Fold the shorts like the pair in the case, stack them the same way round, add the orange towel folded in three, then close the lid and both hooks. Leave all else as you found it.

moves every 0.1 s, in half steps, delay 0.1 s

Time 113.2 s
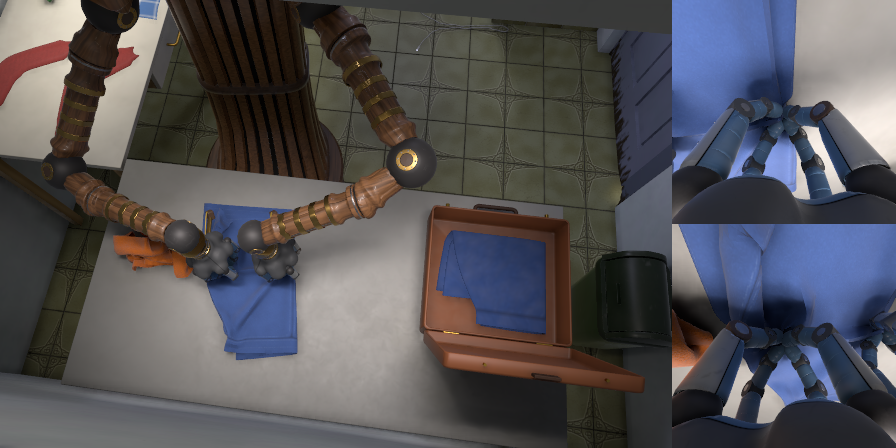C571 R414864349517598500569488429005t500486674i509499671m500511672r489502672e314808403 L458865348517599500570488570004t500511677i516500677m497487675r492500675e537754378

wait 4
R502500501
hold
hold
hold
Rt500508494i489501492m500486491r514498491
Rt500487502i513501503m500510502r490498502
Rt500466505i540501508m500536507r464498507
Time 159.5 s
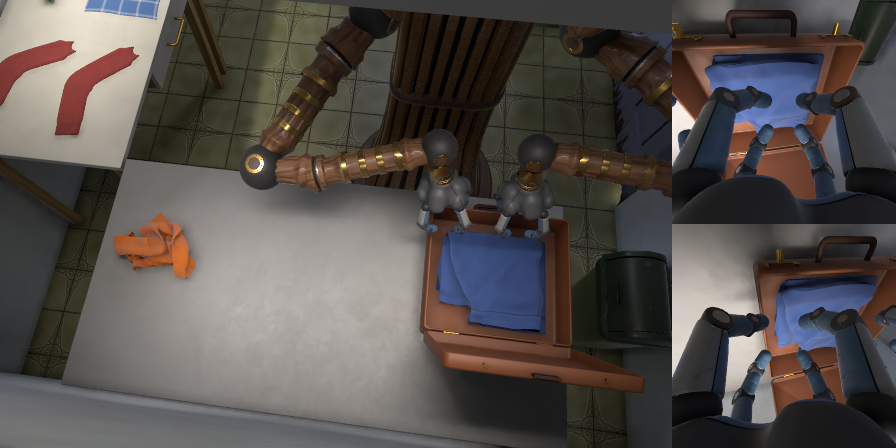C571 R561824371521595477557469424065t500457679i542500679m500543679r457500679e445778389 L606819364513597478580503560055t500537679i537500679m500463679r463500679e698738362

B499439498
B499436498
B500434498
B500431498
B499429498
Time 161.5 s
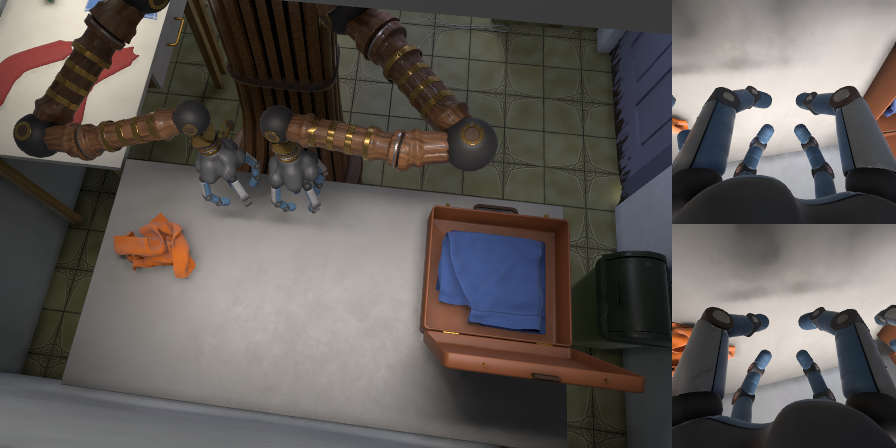C571 R424824392520595476555469422065t500457679i542500679m500543679r457500679e309778413 L469818384513597478581503558055t500537679i537500679m500463679r463500679e562738380

B500476499
B500482500
B500489500
hold
hold
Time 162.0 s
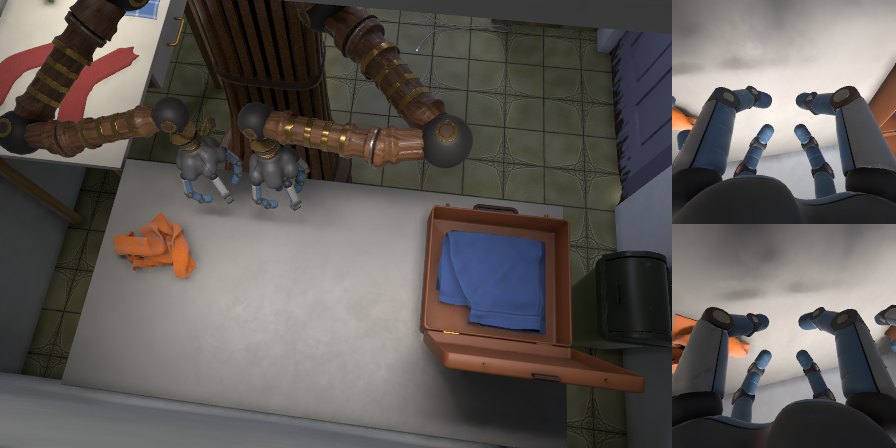C571 R415824394520595476555469422065t500457679i542500679m500543679r457500679e300778414 L460818386513597478582503558055t500537679i537500679m500463679r463500679e553738381

hold
hold
hold
hold
R486502503502504501500
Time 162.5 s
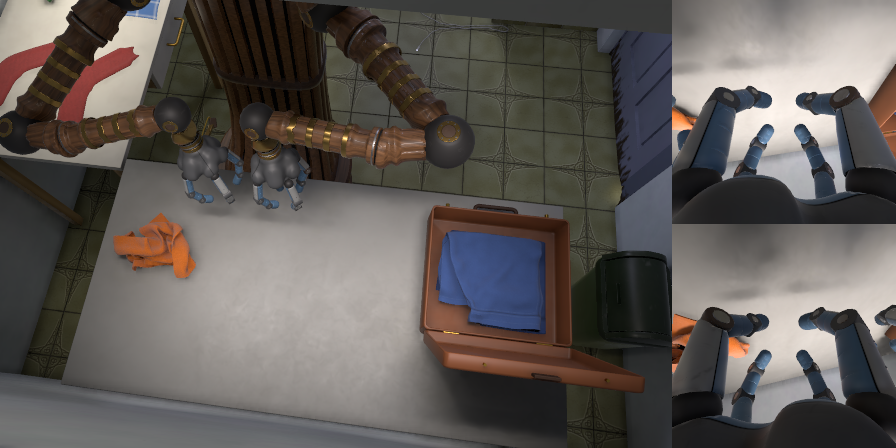C571 R416824393520595476555469422065t500457679i542500679m500543679r457500679e301778414 L461819386512597478582503558055t500537679i537500679m500463679r463500679e553738381

R472506503504510502500
R462510503506516502500
R453512504507518503500
R444514504510520502500
R437516504510524502500
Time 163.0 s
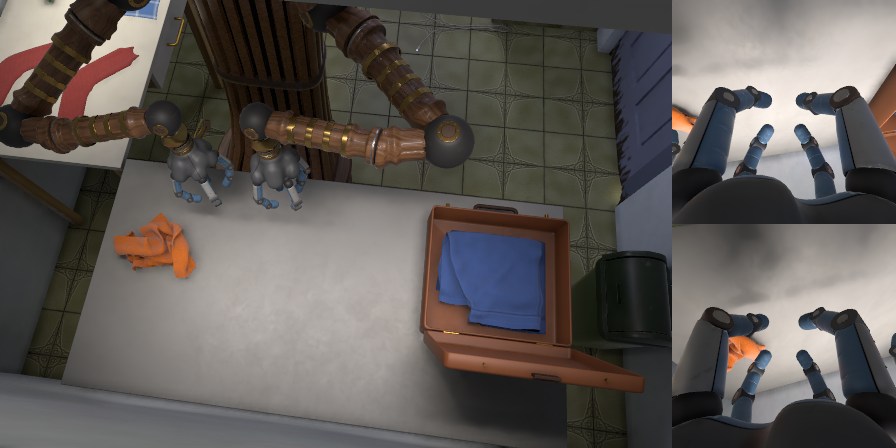C571 R405827394515597480543475413065t500457679i542500679m500543679r457500679e294780422 L461819386512597478582503558055t500537679i537500679m500463679r463500679e553738381

R432518501509526504500e461500546
R428520502511528505500
R425520503513528506500
R424520504513530506500
R425520503513530506500
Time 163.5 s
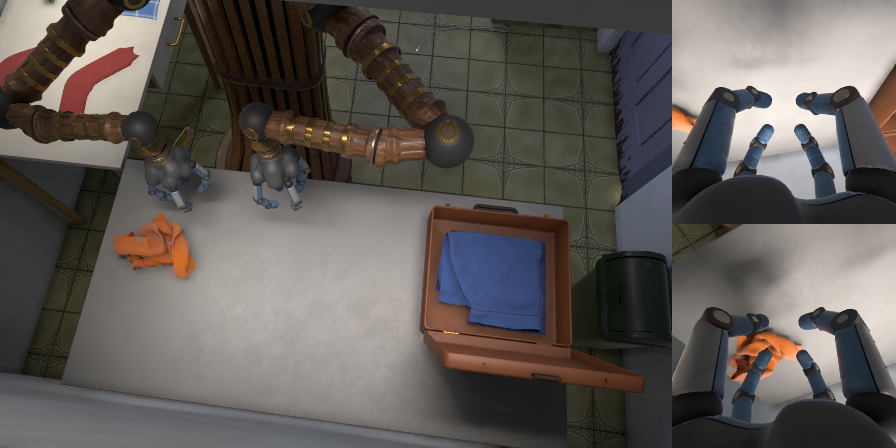C571 R387832394508599486522485404065t500457679i542500679m500543679r457500679e285781434 L461818386512597478582503558055t500537679i537500679m500463679r463500679e553738381

R425520503511528505500e472498549
R429518502511526505500e472494545
R436516503511524505500
R445514502508522506500
R452512501507520505500
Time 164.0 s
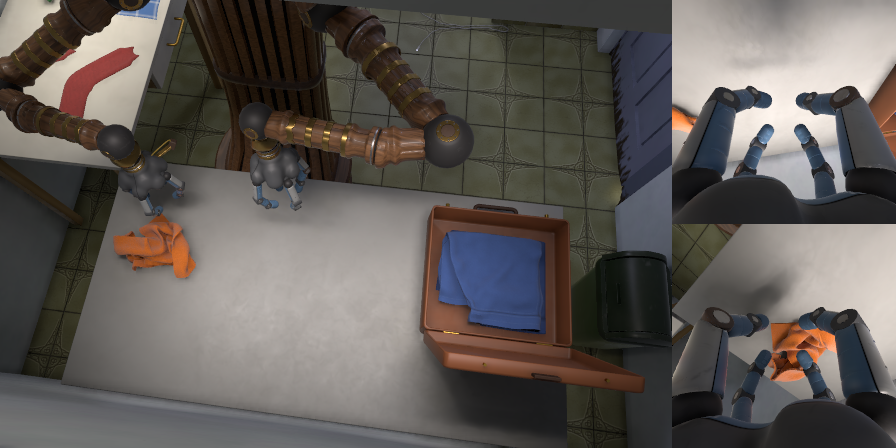C571 R367837395503600496497496400065t500457679i542500679m500543679r457500679e277782448 L461818386512597478582503558055t500537679i537500679m500463679r463500679e553738381

R460510502507516503500
R469508502506512502500
R482504501
hold
hold
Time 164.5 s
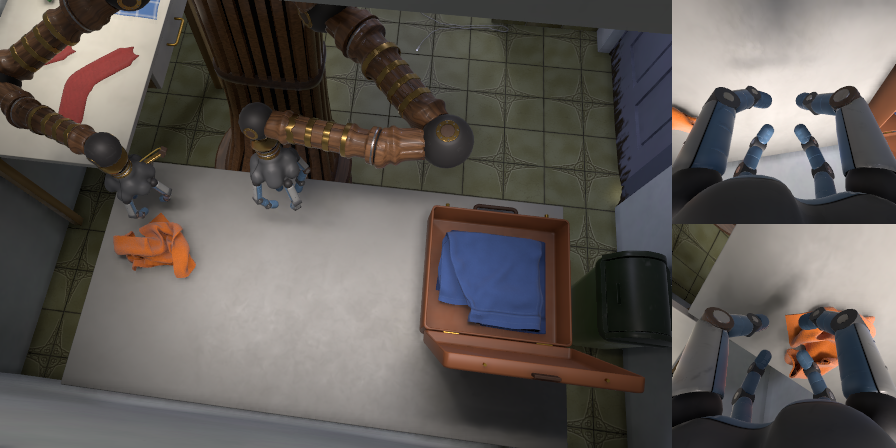C571 R359840395501600500486500401065t500457679i542500679m500543679r457500679e274782455 L461818386512597478582503558055t500537679i537500679m500463679r463500679e553738381

hold
hold
hold
R504498502
hold
hold
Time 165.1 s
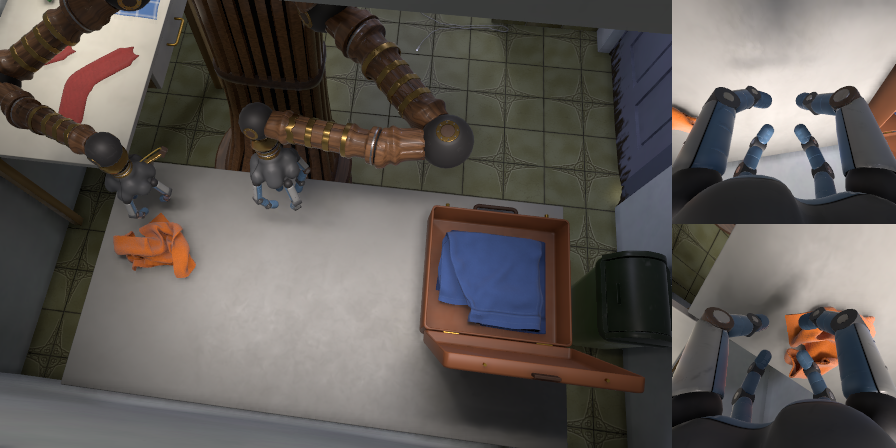C571 R359840395500600500486500401065t500457679i542500679m500543679r457500679e274782454 L461818386512597478582503558055t500537679i537500679m500463679r463500679e553738381

hold
Rt500497501i506500502m500503501r495500502
Rt500481505i532500506m500519504r478500505
Rt500459506i567500499m500542505r442500502
Rt500445500i577500487m500551500r420500488
Rt500458495i563501478m500546495r432500480
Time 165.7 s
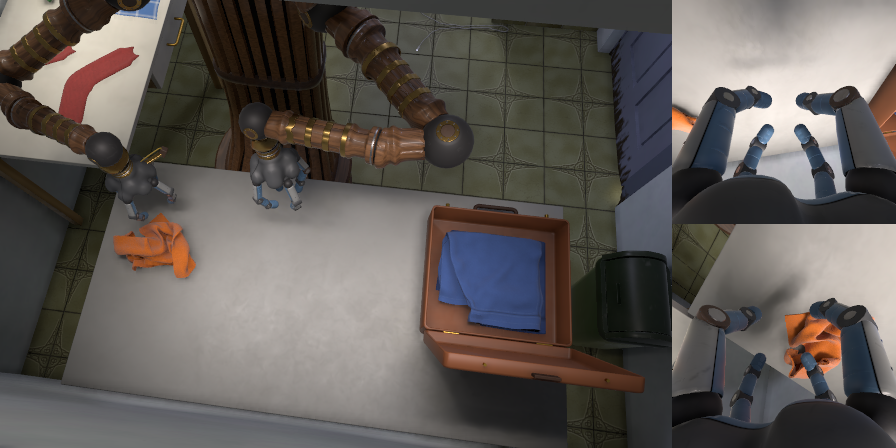C571 R359840395500600500486500401127t500425685i591499684m500572685r416500685e274782454 L461818386512597478582503558055t500537679i537500679m500463679r463500679e553738381

Rt500476495i538500479m500528495
Rt500488497i521500485m500514497r484500489
Rr487500489
Rr490500492
Rt500513500m500495500
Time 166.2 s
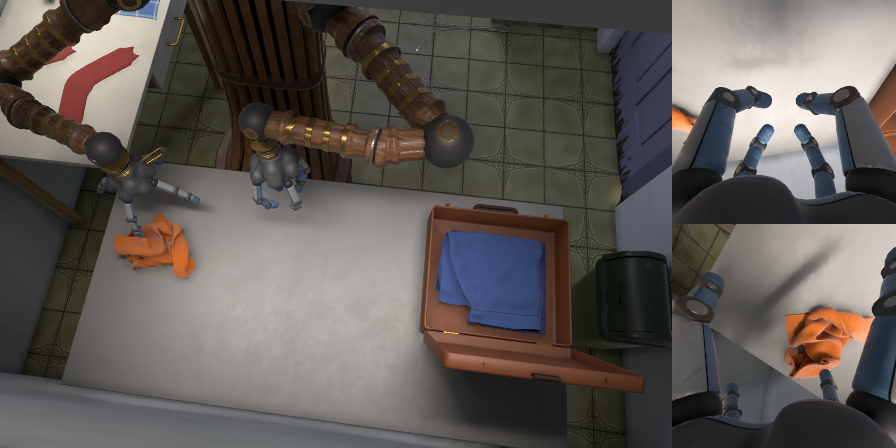C571 R359840395500600500486500401195t500389679i644500659m500609679r361500663e274782454 L461818386512597478582503558055t500537679i537500679m500463679r463500679e553738381

Rt500514500m500489500
Rt500511499m500489499
R501500503t500507499m500490499
R501500503497500501500t500505500m500489500
R501500503t500505500m500488500
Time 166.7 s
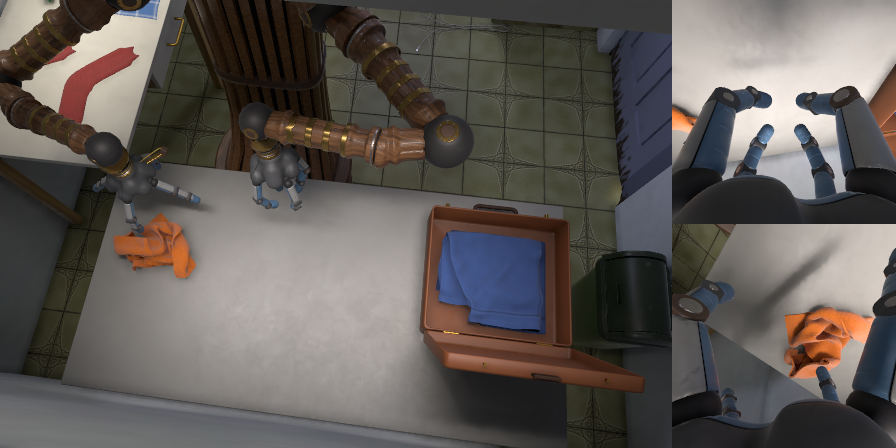C571 R359840395500600500486500401172t500404679i646500658m500596679r354500657e274782454 L461818386512597478582503558055t500537679i537500679m500463679r463500679e553738381

R501500503t500506500m500488500
R501502503t500507500m500488500
R501502503t500508500m500488500
R501502503498500499500t500508500m500488500
R501502503t500508500m500488500
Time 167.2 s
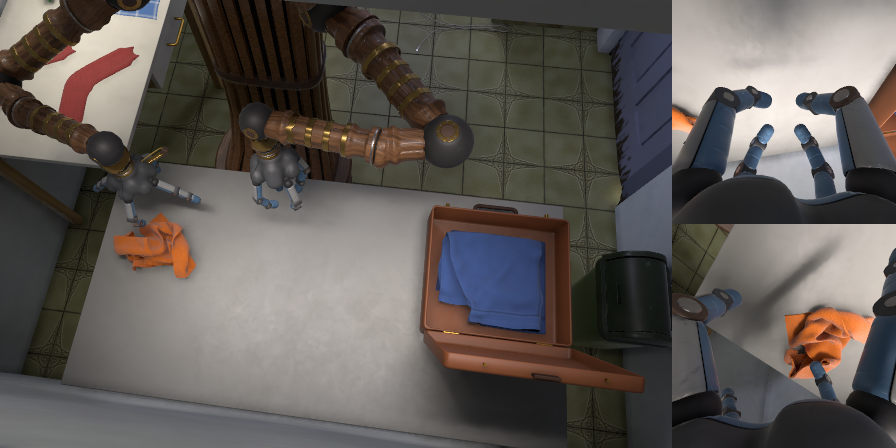C571 R359841395500600499486499401139t500416679i646500658m500576679r354500657e274783455 L461818386512597478582503558055t500537679i537500679m500463679r463500679e553738381

R499504502t500508500m500488500
R499504502499500502500t500508500m500488500
R501504503t500508500m500488500
R501502503498500499500t500510500m500488500
R501504503498500499500t500512500m500488500
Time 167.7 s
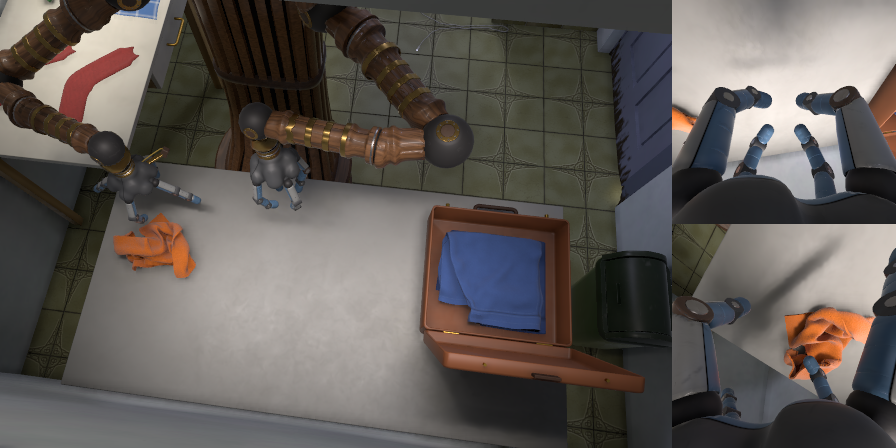C571 R359842395500600498486498401108t500429679i646500658m500557679r354500657e274784456 L461818386512597478582503558055t500537679i537500679m500463679r463500679e553738381

R500504504t500512500m500488500
R501504503t500512500m500488500
R500504500497500501500t500512500m500488500
R499504502t500512500m500494500
R501504503t500512500m500494500
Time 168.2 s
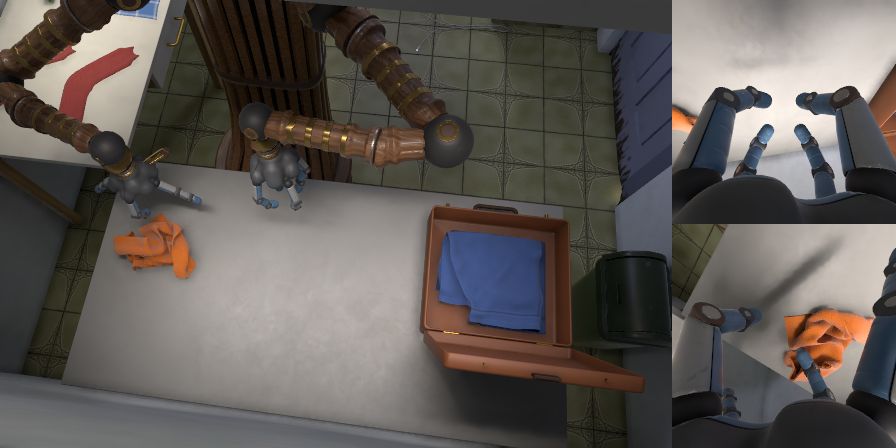C571 R359843395500600496487496401073t500447679i646500658m500541679r354500657e274784457 L461818386512597478582503558055t500537679i537500679m500463679r463500679e553738381

R501506503t500512500
R501506503t500502499m500495498
R501506503497500501500t500508496i496500504m500485494r505500504
R499506502t500505500i501500500m500500501r500501500
R499506502t500505499i499500501m500496498r501500501
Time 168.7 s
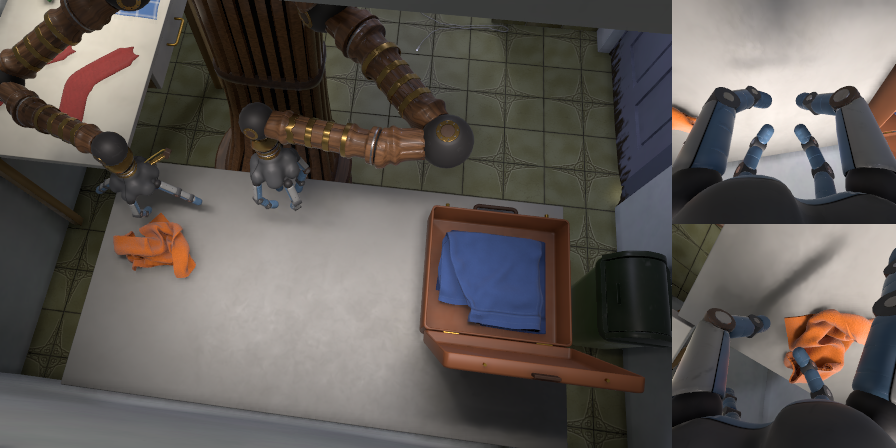C571 R359845396499600495487495401049t500461677i645500658m500531677r355500658e274785458 L461818386512597478582503558055t500537679i537500679m500463679r463500679e553738381

R501506503t500509497i497500503m500489495r506500505
R502506501t500498501i501500499m500504501r499500499
R502504501498500499500t500497503m500509504
R501502503i503500497
hold
